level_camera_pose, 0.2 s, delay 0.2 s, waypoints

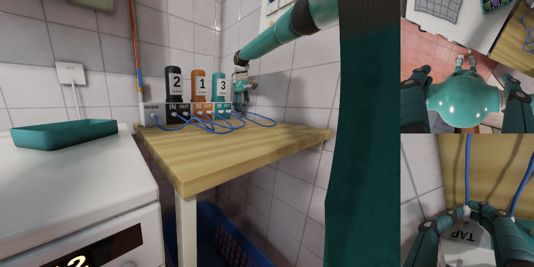R 215 43 705, 13 97 19, -78 21 -59, 7, tips 0 -14 144, 12 9 146, -12 11 146. L -165 -312 37, 0 100 0, 60 0 80, 126, tips 0 75 145, 12 -74 147, -12 -74 147. Base. Camera 947, 0 24 97, 100 0 0
R554511426513597519422521441007t500500500i500500500m500500500 L459422259500600500560500580126t500500500i500500500m500500500 B500500500

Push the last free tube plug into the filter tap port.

R552511428512597519422521442000t500530482i500477487m500475487
